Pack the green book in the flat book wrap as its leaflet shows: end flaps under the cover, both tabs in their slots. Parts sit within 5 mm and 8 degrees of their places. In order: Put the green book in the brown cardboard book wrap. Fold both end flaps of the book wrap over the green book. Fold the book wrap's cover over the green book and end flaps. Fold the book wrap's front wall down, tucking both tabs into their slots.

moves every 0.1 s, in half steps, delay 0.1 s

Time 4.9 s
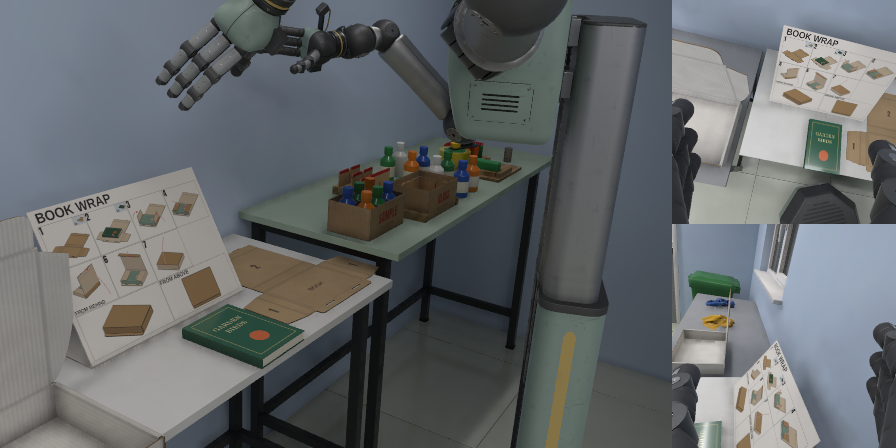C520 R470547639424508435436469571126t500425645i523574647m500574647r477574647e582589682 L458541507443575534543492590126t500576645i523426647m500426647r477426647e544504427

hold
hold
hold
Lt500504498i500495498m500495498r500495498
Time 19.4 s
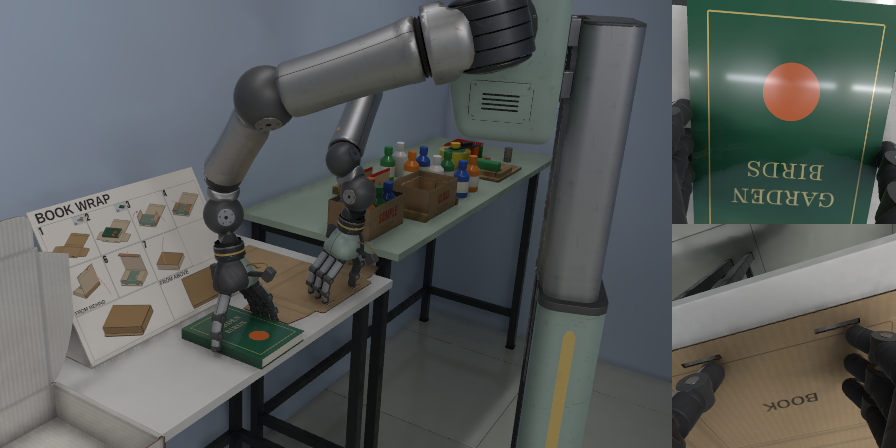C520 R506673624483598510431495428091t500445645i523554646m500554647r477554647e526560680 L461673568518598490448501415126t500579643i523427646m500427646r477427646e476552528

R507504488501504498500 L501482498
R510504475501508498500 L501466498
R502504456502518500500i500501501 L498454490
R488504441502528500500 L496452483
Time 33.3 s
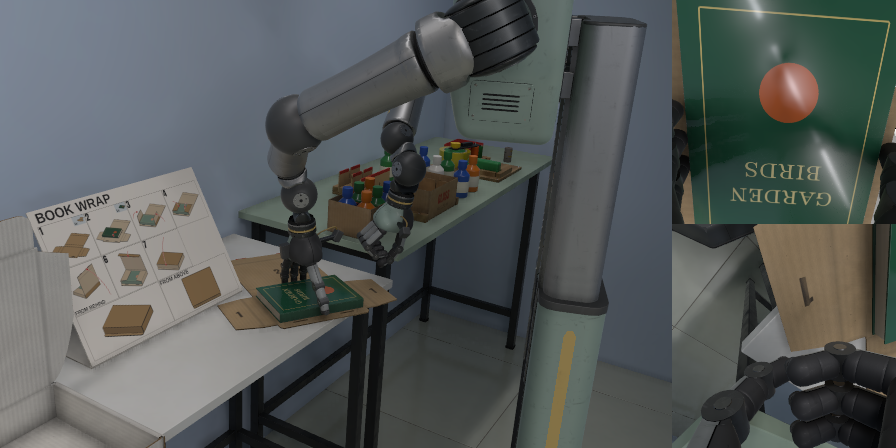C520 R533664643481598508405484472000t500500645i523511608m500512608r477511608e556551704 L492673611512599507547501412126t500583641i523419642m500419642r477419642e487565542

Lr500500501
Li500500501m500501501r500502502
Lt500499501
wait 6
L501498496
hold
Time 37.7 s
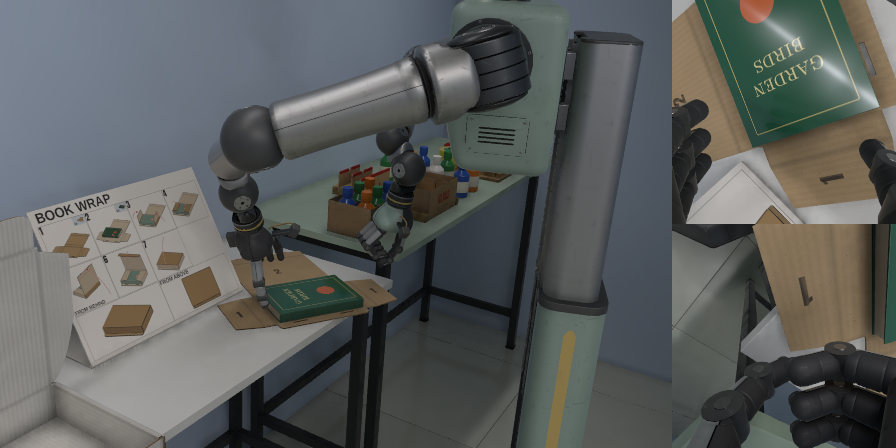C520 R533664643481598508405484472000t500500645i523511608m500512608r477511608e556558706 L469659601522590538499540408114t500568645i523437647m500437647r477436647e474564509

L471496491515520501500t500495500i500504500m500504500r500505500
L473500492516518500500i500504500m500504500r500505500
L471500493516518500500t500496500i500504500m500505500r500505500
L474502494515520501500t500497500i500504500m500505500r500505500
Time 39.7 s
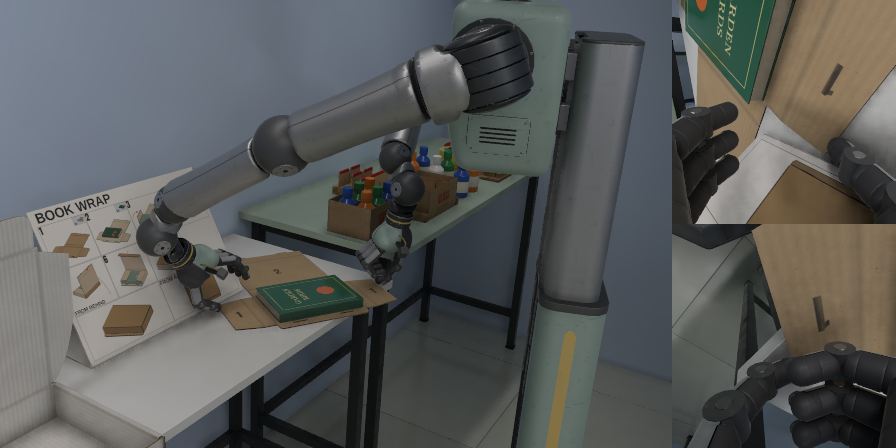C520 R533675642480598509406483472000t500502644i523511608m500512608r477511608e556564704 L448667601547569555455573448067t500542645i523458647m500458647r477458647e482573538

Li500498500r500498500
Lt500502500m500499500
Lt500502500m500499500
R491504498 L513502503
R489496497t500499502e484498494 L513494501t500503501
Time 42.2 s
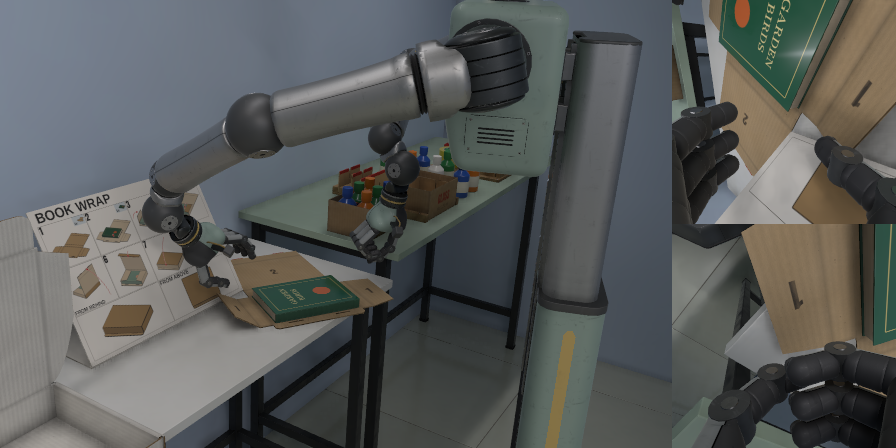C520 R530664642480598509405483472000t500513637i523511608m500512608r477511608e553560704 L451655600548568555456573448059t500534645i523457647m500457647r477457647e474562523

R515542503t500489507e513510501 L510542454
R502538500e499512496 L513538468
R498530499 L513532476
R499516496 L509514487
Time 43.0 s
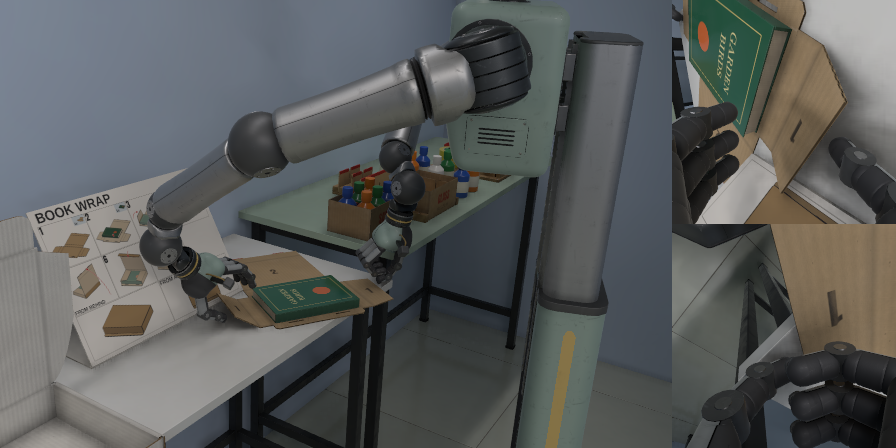C520 R533675643480598509405483472000t500501645i523511608m500512608r477511608e557564704 L453666589548568555456573448069t500544645i523457647m500457647r477457647e476568518

hold
R511496477
R520496454
R522506445
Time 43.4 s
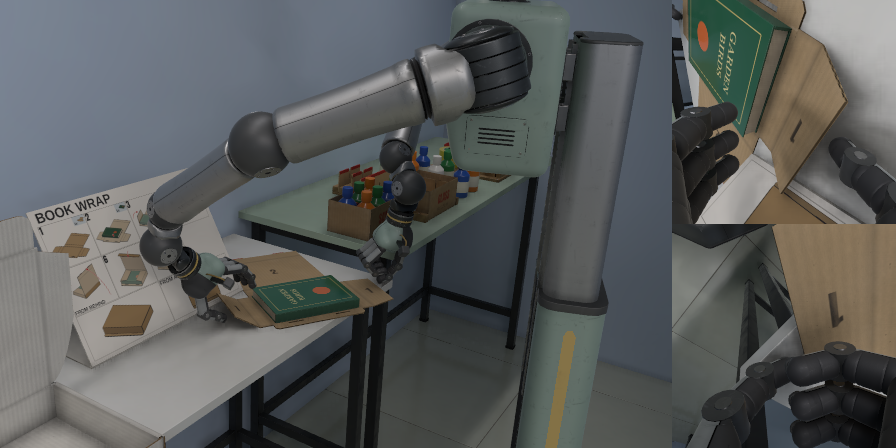C520 R534674641480598509405483472000t500501645i523511608m500512608r477511608e556565704 L453666590548568555456573448069t500544645i523457647m500457647r477457647e476568518

R516516449
R508526463e467534467
R498528476
R488516484
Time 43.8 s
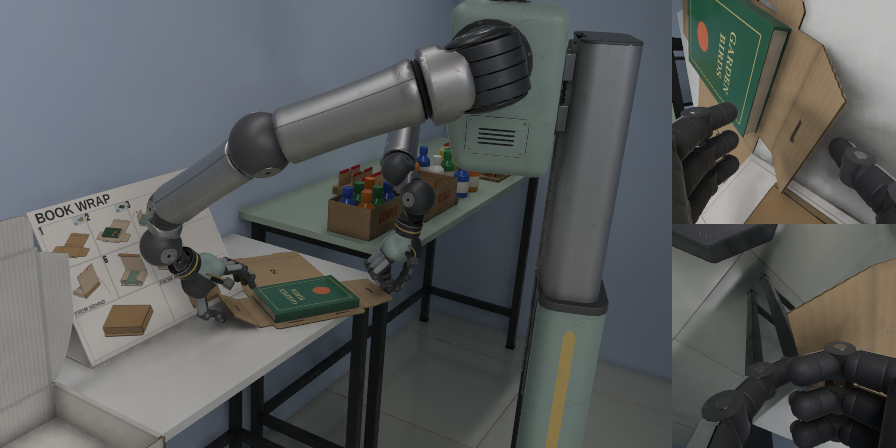C520 R537678631480598509406483472000t500501645i523511608m500512608r477511608e549574697 L453666589548568555456573448069t500544645i523457647m500457647r477457647e476568518

R485498487 L504498499
R486482491 L506494501
R490472494 L509490502
R488466495 L509488502
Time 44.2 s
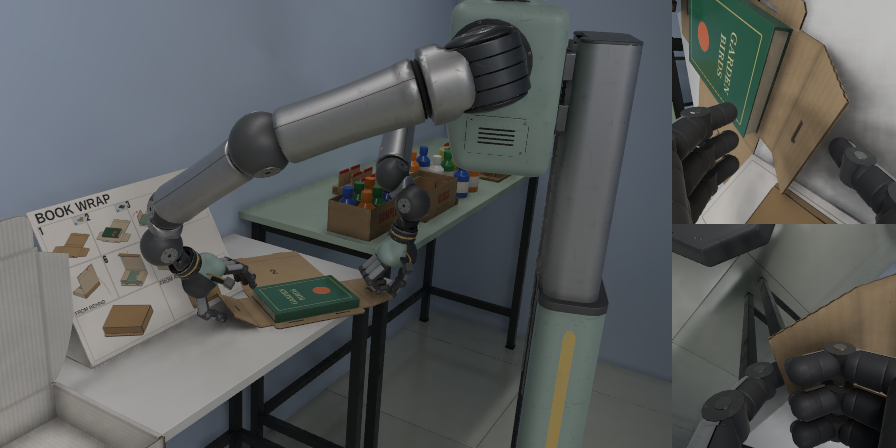C520 R534678628480598509405483472000t500501645i523511608m500512608r477511608e546576694 L453666590548568555456573448069t500544645i523457647m500457647r477457647e476568518

R484464494 L509488502
R479464491 L509488502
R477464489 L507490502
R477470491
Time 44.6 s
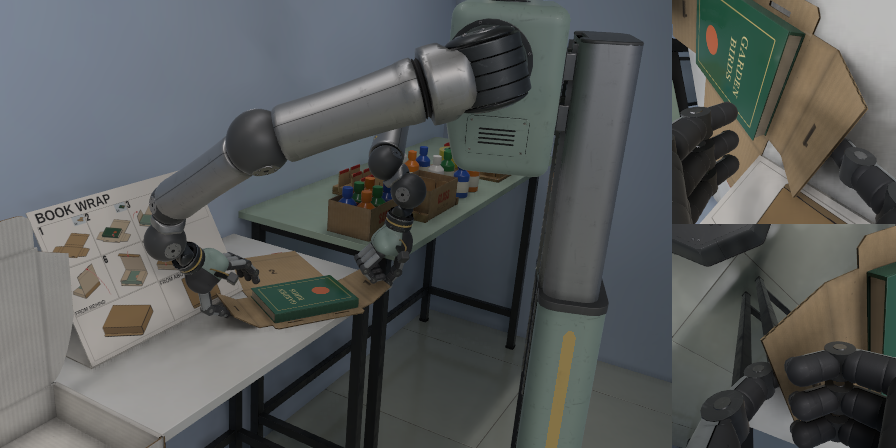C520 R531671627480598508405483472000t500499645i523511608m500512608r477511608e542575692 L455664591548568555456573448069t500544645i523457647m500457647r477457647e475566516

R481478490 L504496501
R488484493e469488483
R490488494e470482487
R495492495t500503499e477484489
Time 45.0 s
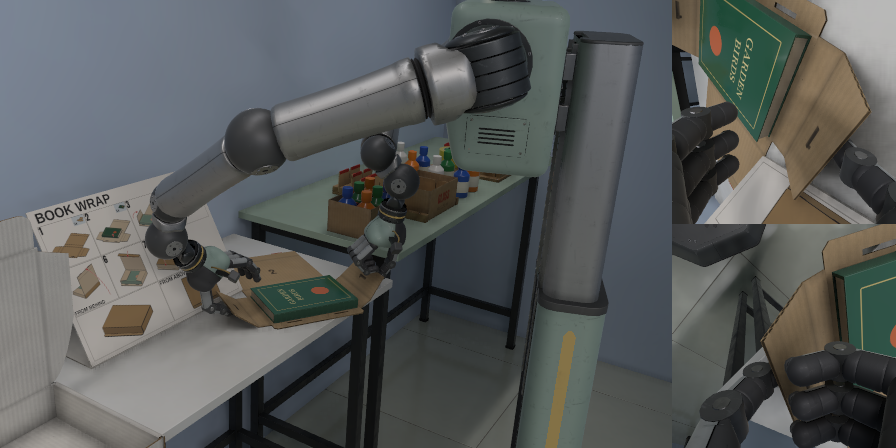C520 R527666625480598509405483472000t500498646i523511608m500512608r477511608e536573689 L455663591548568555456573448070t500545645i523457647m500457647r477457647e475566515

R497496497e482484492
R498496499
R500498500
R516512506t500504498 Lt500500501
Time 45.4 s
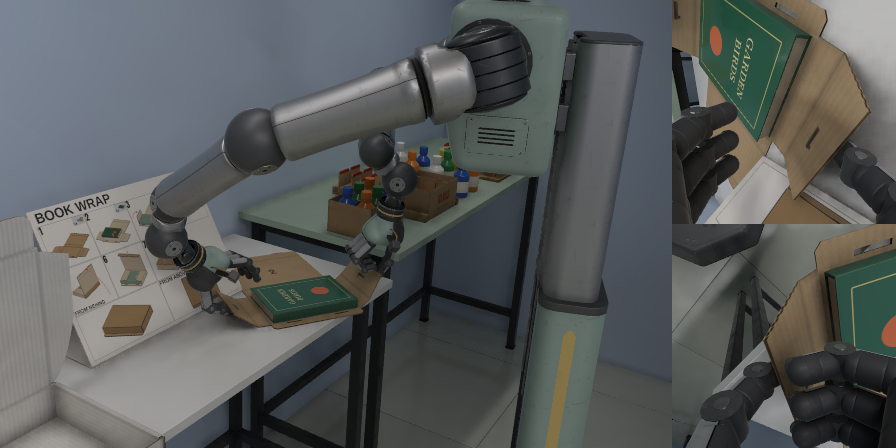C520 R526665625480598509405483472000t500499646i523511608m500512608r477511608e532570688 L455663591548568555456573448070t500545645i523457647m500457647r477457647e475566515

R532528515e547518524
R543536525e569516537
R543534533e575498546
R521524546 Lt500500499
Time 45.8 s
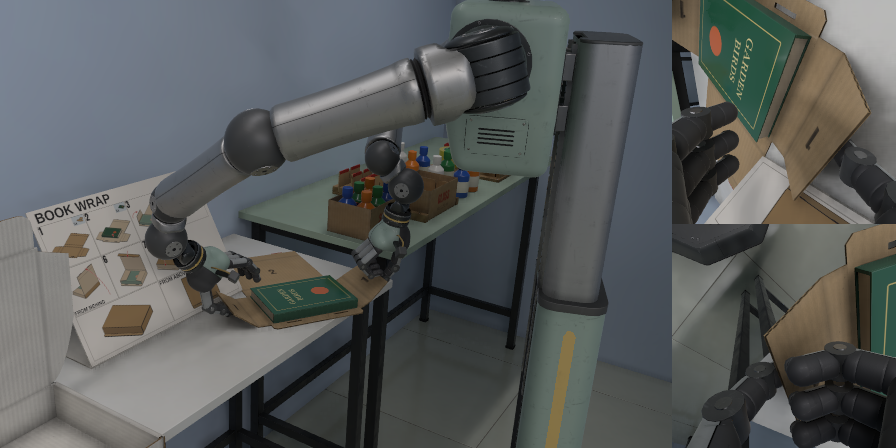C520 R531670628480598509405483472000t500501645i523511608m500512608r477511608e541573692 L455663591548568555456573448070t500545645i523457647m500457647r477457647e475566515

R495512555t500499500
R484506551t500498501 L501498498
R485504539
R492500518 Lt500499500
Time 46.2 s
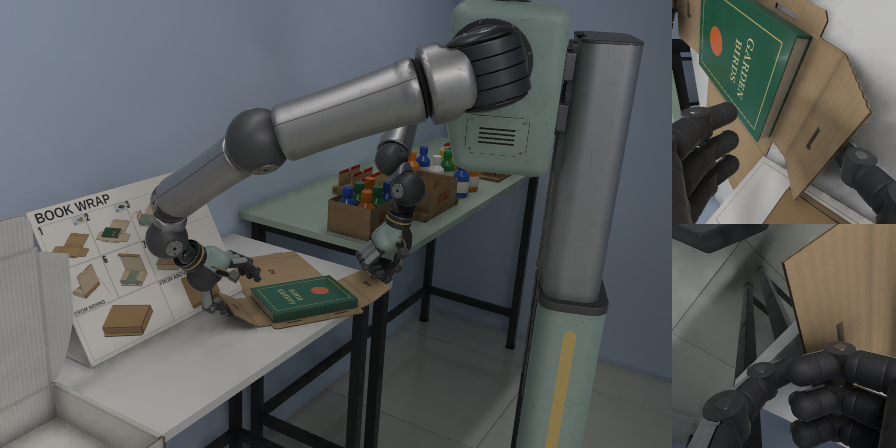C520 R532674639480598509405483472000t500502644i523511608m500512608r477511608e554567702 L455663591548568555456573448070t500545645i523457647m500457647r477457647e475566515

R499498504
hold
hold
R488498493 L511484503
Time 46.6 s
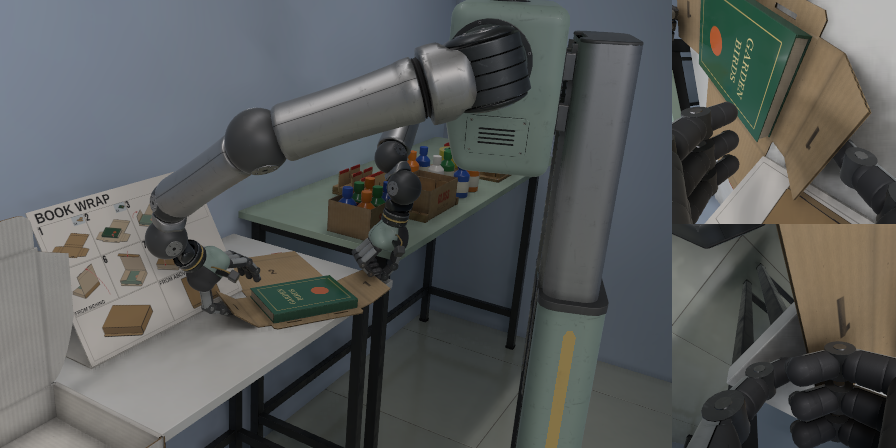C520 R531675642480598509405483472000t500500645i523511608m500512608r477511608e556565704 L455663591548568555456573448070t500545645i523457647m500457647r477457647e475566515

R474498486 L522472507
R474494488 L524470506
R481488490 L527474508
R482474492499500502500e481488496 L524478506
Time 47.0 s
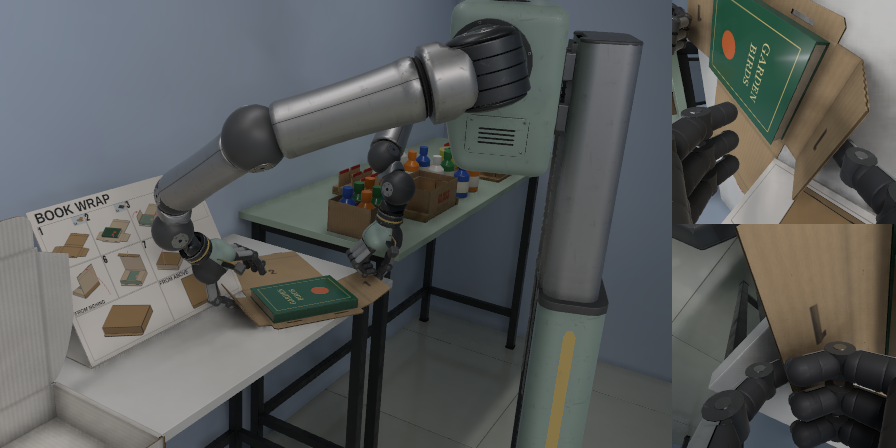C520 R527674640480598509405483472000t500500645i523511608m500511608r477511608e552566702 L458659593548568555456573448070t500545645i523457647m500457647r477457647e474564511

R477462491497500503500e484480502 L522482507
R470456489497500503500e482478500 L522486507e501506494
R463456484495500503500e476478495 L525486510
R456464482495498503500 L534486512
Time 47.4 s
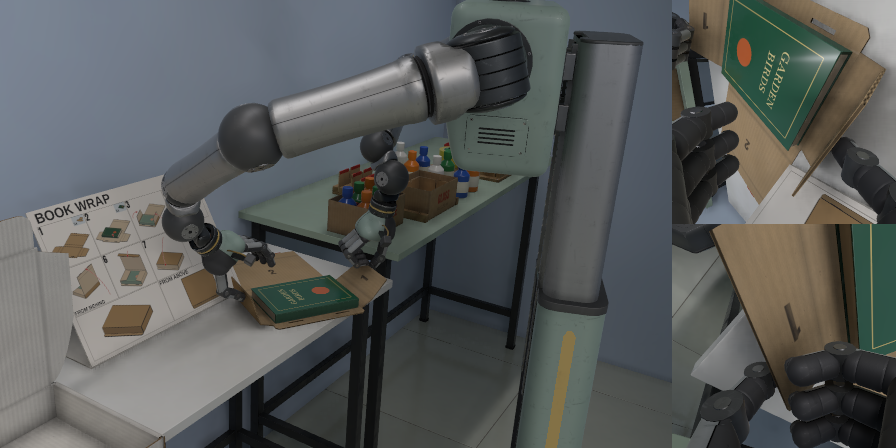C520 R521667638478597507406481472000t500499646i523511608m500511608r477511608e549563702 L463655595548568555455573448071t500546645i523457647m500457647r477457647e474563507

R448474480497498503500 L545484516t500497501
R447488478497500503500t500502499 L552490520
R447500478495500503500t500503499 L552502520t500496501
R455514482495500503500 L545514516
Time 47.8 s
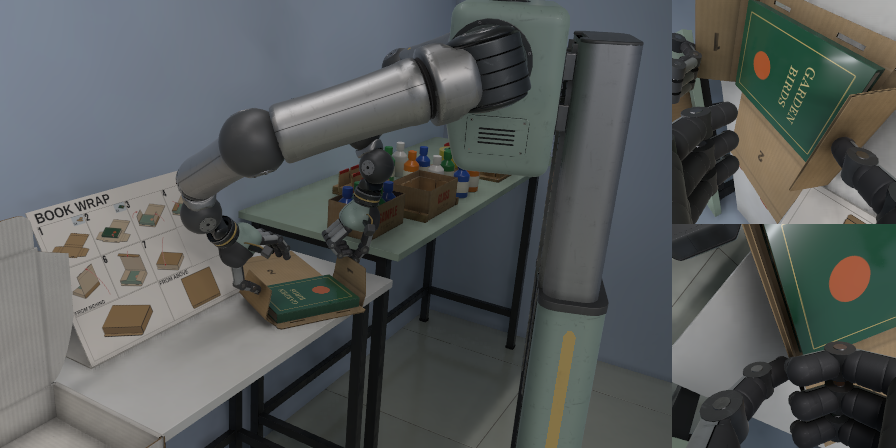C520 R511661634476597503406478472000t500498646i523511608m500511608r477511608e543560699 L471653598547569555455573448071t500546645i523457647m500457647r477457647e475564503

R464520486495500503500t500503498 L540522513
R475522490497500503500 L531524509t500499500
R479522491 L522524507t500500499
R486516493499500502500t500503499 L511516502t500501499
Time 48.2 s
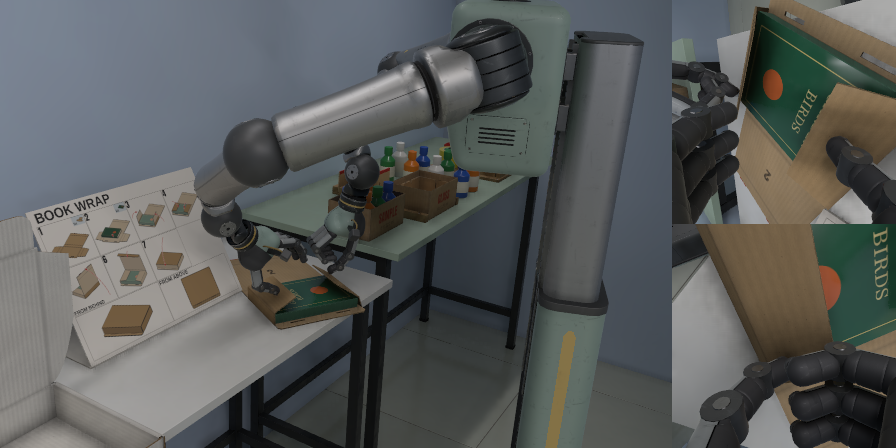C520 R504664631475597500407476473000t500499645i523511608m500511608r477511608e541563697 L478656602548569555455573448067t500542646i523457647m500457647r477457647e476568504

L504506499t500502499
Lt500504500
Lt500505500
Rt500499501 Lt500506500
R504500501t500498502 Lt500506500
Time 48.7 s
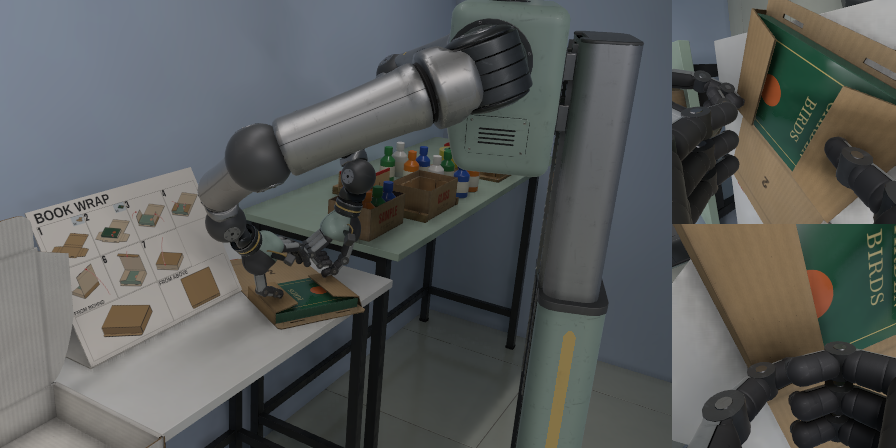C520 R501667630474596499407474473000t500503643i523511608m500511608r477511608e540564697 L480658603548568555455573448066t500541645i523457647m500457647r477457647e477570504

R507500502 Lt500506500
R509502504t500497502 Lt500507500
R512502505t500496502
R514502505t500495503 L504500499t500507501
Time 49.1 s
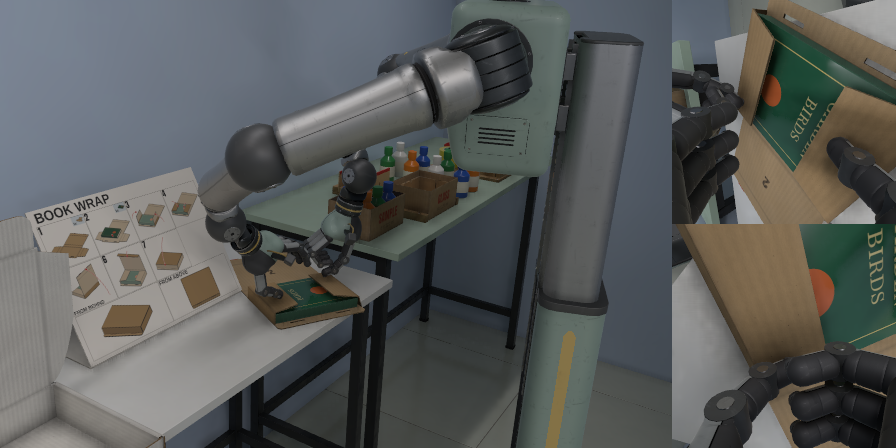C520 R501667631473596498407474473000t500504643i523511608m500511608r477511608e541564697 L480658603548568555456573448068t500543644i523457647m500457647r477457647e477570504

R513502503t500494503 L506502501
L506502501
Rt500493503 L506500501
L508500500
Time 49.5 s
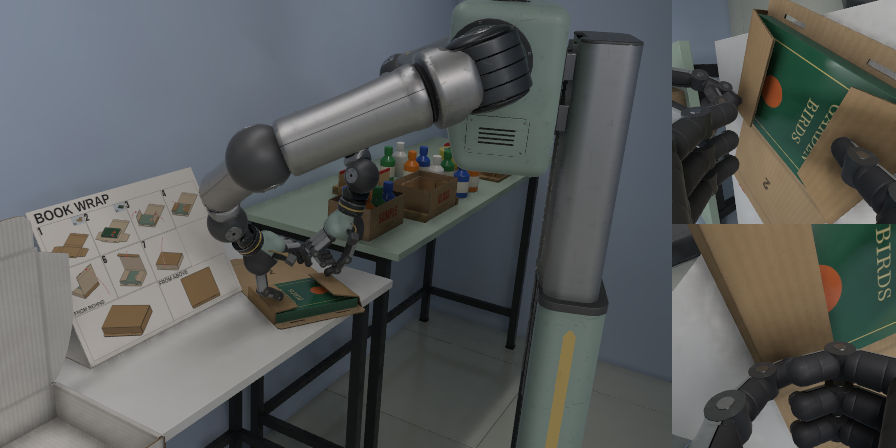C520 R503667631473596499407474473000t500503644i523511608m500511608r477511608e542563698 L481658603548568555455573448072t500546645i523457647m500457647r477457647e477570504

Rt500492504 L508500500t500502500
L506500501
Rt500492504 Lt500501500
hold
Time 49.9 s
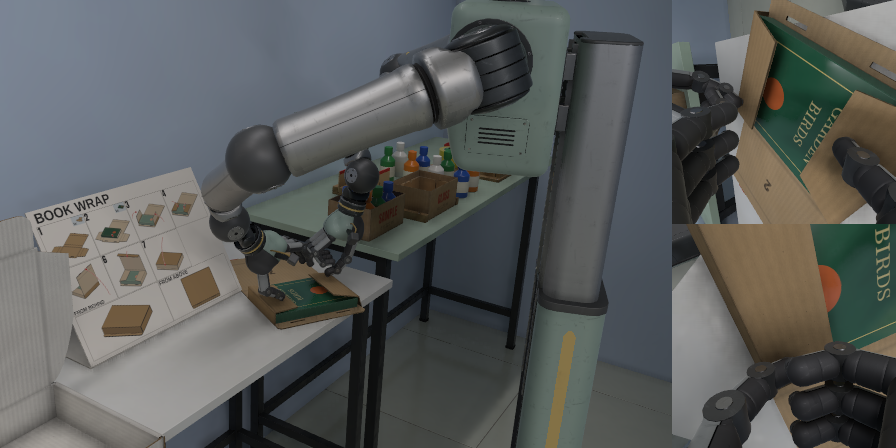C520 R503667631473596499407474473000t500502644i523511608m500511608r477511608e543563698 L482658603547569555455573448072t500547645i523457647m500457647r477457647e477570504

Rt500492504 Lt500500499
R508500500
R519490502499496504500t500492504 Lt500499500
R534480504497492513500e551486531
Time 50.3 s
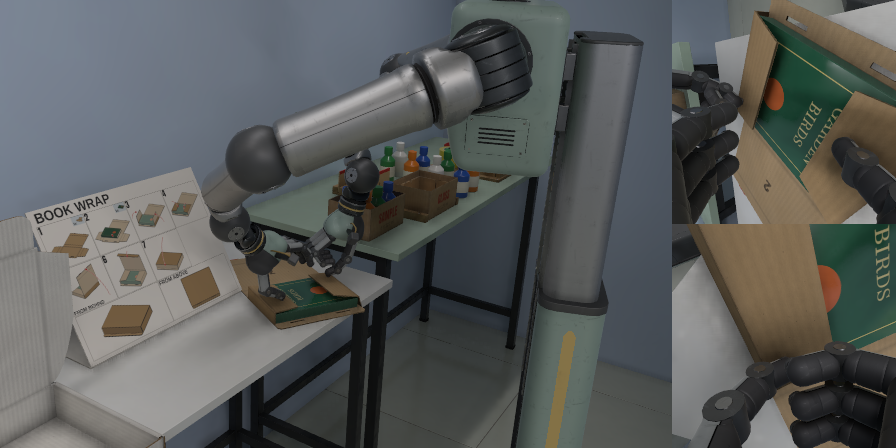C520 R503666631473596499407474473000t500500645i523511608m500511608r477511608e543563698 L482658603548569555455573448071t500546645i523457647m500457647r477457647e477570504

R550488502495492520500e582490540
R557504497491496523500e607508536
R550524492491498523500e603530518
R533538490495500520500t500504498e577542504
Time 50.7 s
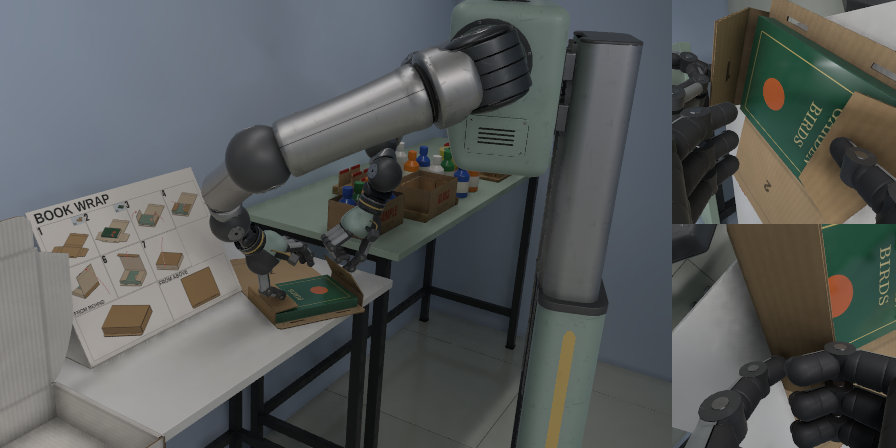C520 R511665632462592493413461470000t500494648i523511608m500511608r477511608e559563705 L482658604548569555455573448070t500545645i523457647m500457647r477457647e477570504

R518540489496500517500t500506497e547546491
R507534486497500513500e519538487
R498524484498500509500 L502500500t500501500
R492512485 Lt500501500
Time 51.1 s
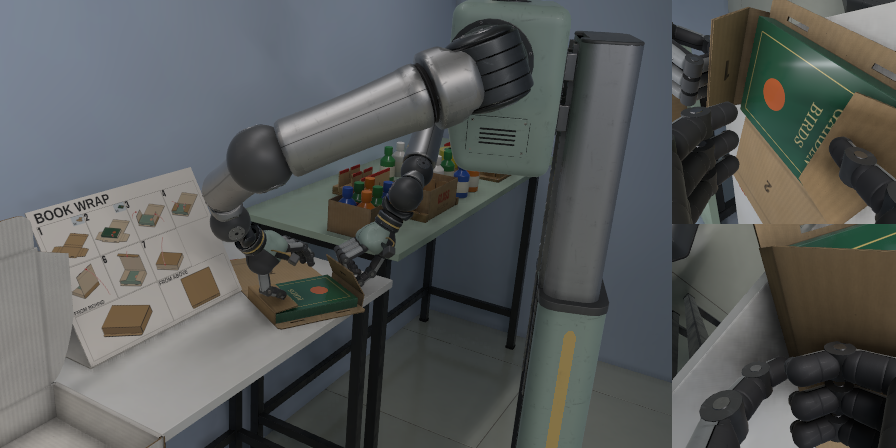C520 R515673629451587490418450472000t500498646i523511608m500511608r477511608e570571705 L482658604548569555455573448069t500544645i523457647m500457647r477457647e477570504

R496504491 L504500501
R497500497 L506500501
Rt500501499 L506500501
L506500501
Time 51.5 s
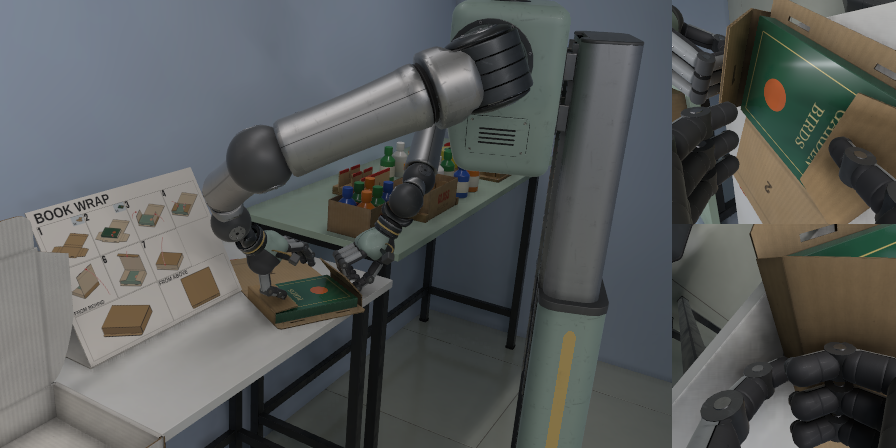C520 R514674628450586489419449472000t500499646i523511608m500511608r477511608e569574703 L483658604548569555455573448069t500544645i523457647m500457647r477457647e477570505

Rt500502499i500501501
L504498499
L504498499
Lt500502500
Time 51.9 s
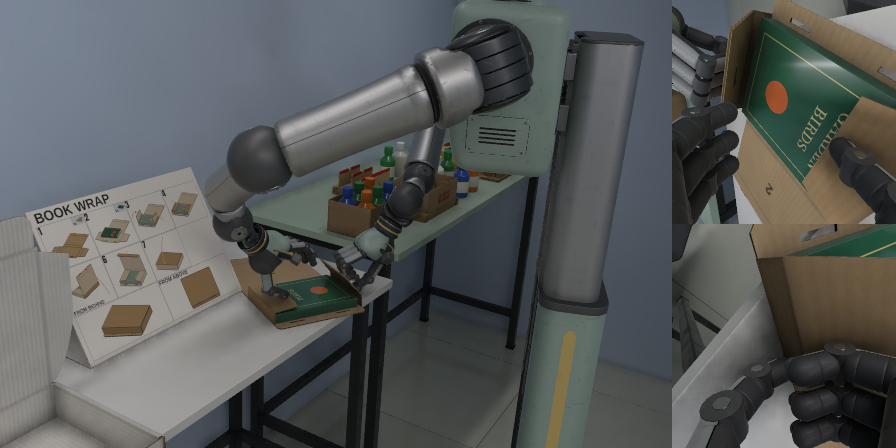C520 R514674628450586489419449472000t500499645i523511608m500511608r477511608e569574703 L483658604548569555455573448069t500544645i523457647m500457647r477457647e477571505

Rt500503499
hold
Ri500500501 L498498499
L486486495502496500500
L473476490502492500500
L455476482500494500500
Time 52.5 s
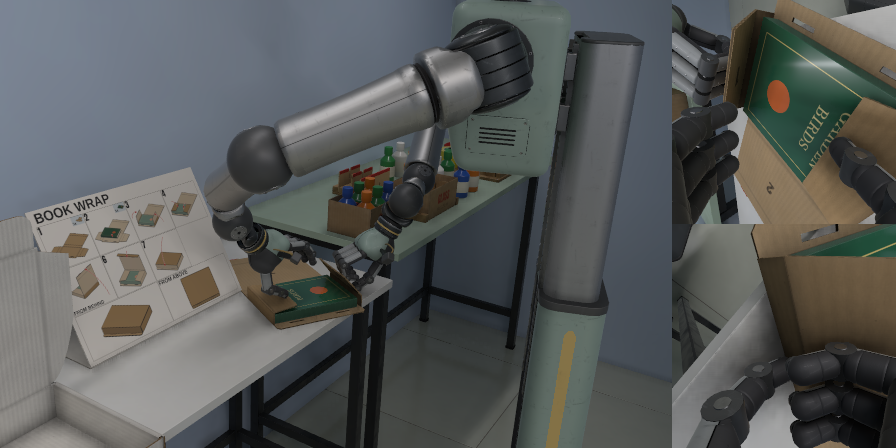C520 R514674628450586489419449472000t500500645i523511609m500511608r477511608e568574703 L483657604547568556456573448070t500544645i523457647m500457647r477457647e477570504

Rt500503498 L445488476
L445508476
L453526483
L471538493
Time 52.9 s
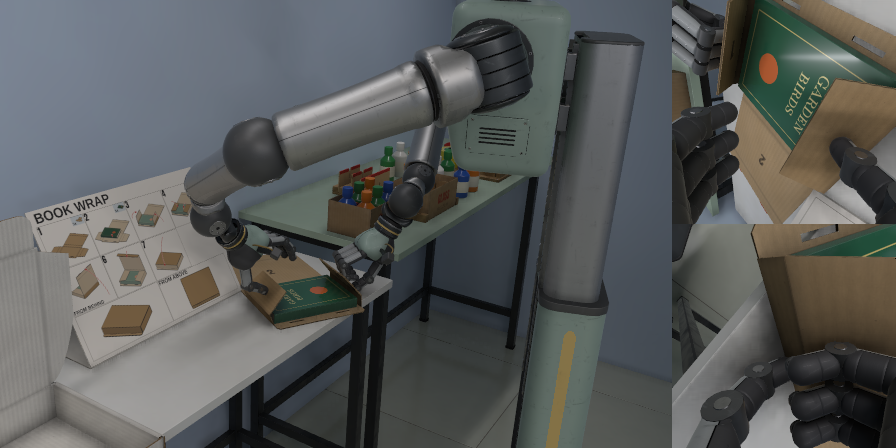C520 R514674628450586489419449472000t500499645i523511609m500511608r477511608e568574703 L471655600546568557458573446070t500545645i523457647m500457647r477457647e476567504

R500498498t500504498 L494540499
L512530505
Ri500500499 L523520511
L521508509
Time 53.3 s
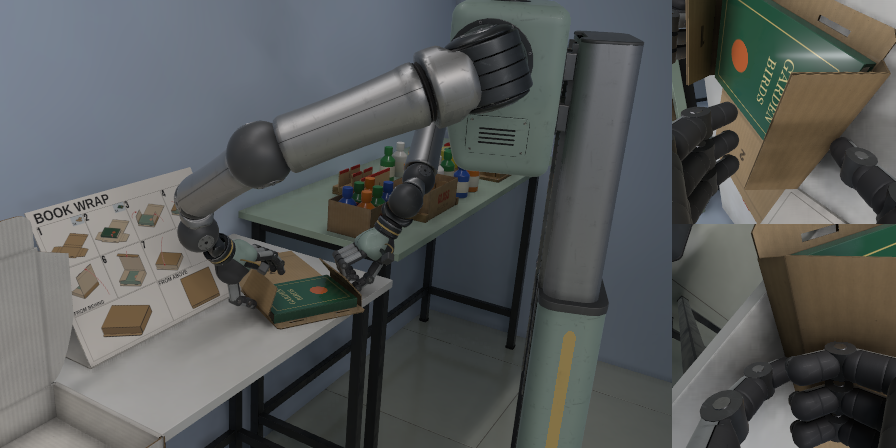C520 R514674628450586489419449472000t500500645i523511609m500511608r477511608e569574703 L468663599546568557457573446071t500546645i523457647m500457647r477457647e477570509

L516500506t500499500
L513498503t500498500
Lt500497500
Lt500496500
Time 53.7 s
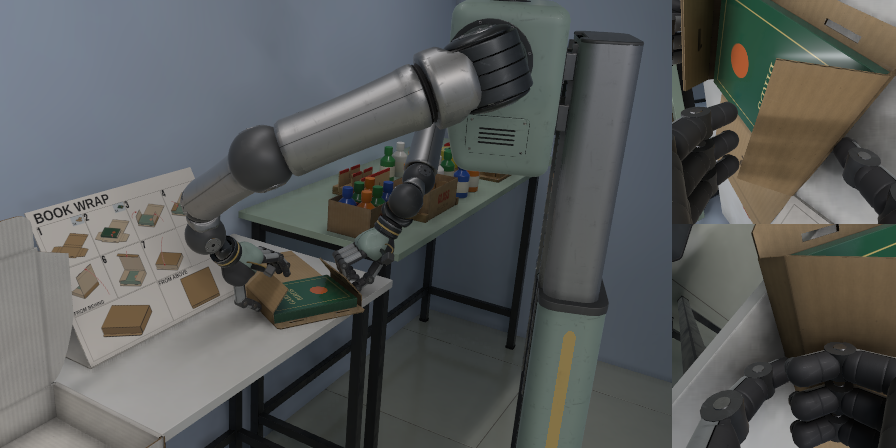C520 R514675628450586489419449472000t500500645i523511608m500511608r477511608e569574703 L470664601545569557457573446073t500548645i523457647m500457647r477457647e477571509

hold
Ri500500501 Lt500495500
Rt500504499
Lt500495501
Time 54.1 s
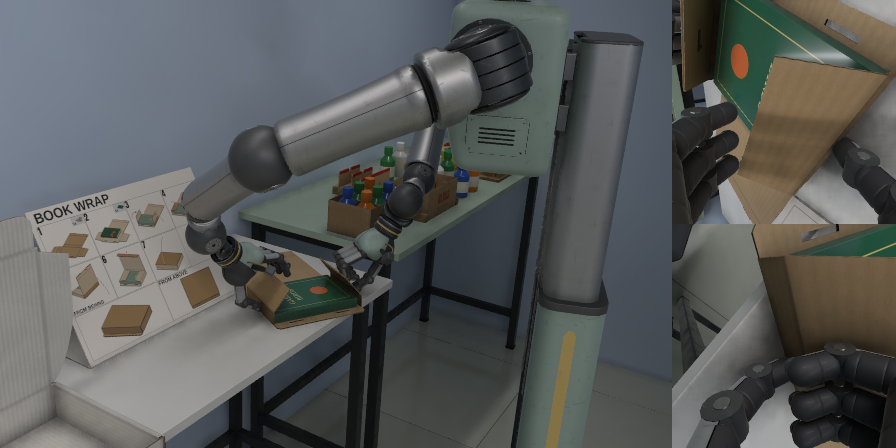C520 R514675628450586489419449472000t500500645i523511608m500511608r477511608e569574703 L470664601545569557457573446072t500547645i523457647m500457647r477457647e477571509

R497498497 L509496504t500495501
L511494503t500495501
R495498495 L514494505t500494500
Rt500504498 L514494505t500493500
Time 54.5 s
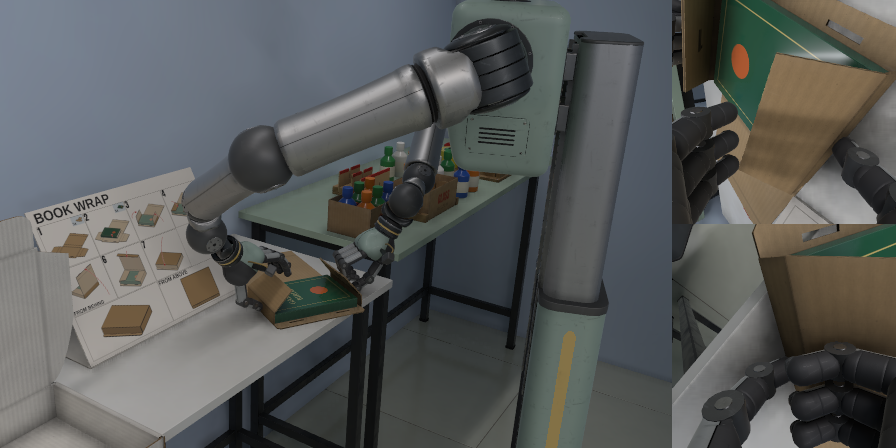C520 R514674628450586490419449472000t500500645i523511608m500511608r477511608e569574703 L470664601545569557457572446072t500547645i523457647m500457647r477457647e477571509

R492498494 L515494504t500492500
L514492505t500491500
L514494505
Lt500490500
